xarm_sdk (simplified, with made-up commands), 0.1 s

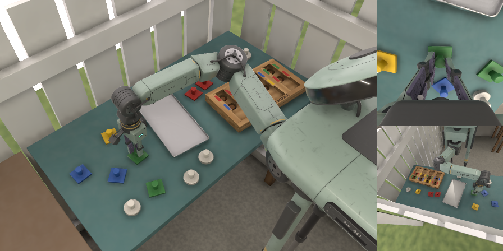R 614 312 44, 1 0 -100, -99 -15 -1, 21. Base. Camera -24 569 996, 50 -38 -78, -61 -80 0
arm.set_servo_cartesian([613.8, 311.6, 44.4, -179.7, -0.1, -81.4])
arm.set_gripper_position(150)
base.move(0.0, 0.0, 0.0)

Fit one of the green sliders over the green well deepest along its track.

arm.set_servo_cartesian([609.9, 285.4, 61.4, -179.6, -0.1, -81.9])
arm.set_gripper_position(110)
base.move(-0.1, 0.0, 0.0)
